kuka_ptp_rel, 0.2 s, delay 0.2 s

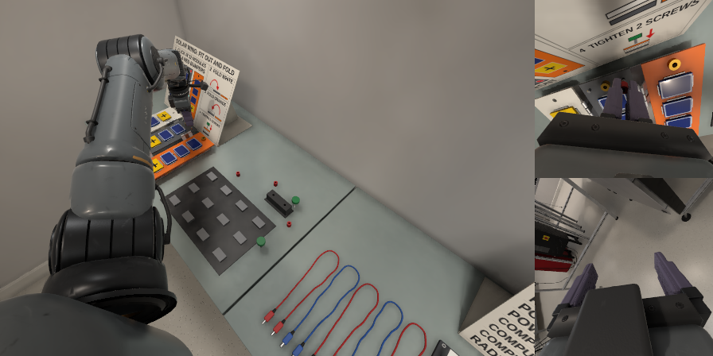R joints -55 56 -92 135 -72 -93 13, -416 -257 949, -78 -20 -59, 15 86 -49, 94. L joints -24 107 -60 48 -10 57 -95, 133 894 861, 0 0 -100, -9 -100 0, 12. Torso joints 336. Base. Head 72 52. Camera 184 72 1462, 20 59 -78, 95 -32 0

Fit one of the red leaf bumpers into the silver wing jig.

R: PTP_REL {A1 0.06, A2 0.03, A3 -0.08, A4 0.00, A5 -0.10, A6 0.01, A7 0.16}
L: PTP_REL {A1 -1.17, A2 -0.55, A3 1.12, A4 -0.22, A5 0.10, A6 -0.39, A7 0.08}
L: GRIP(0.0)
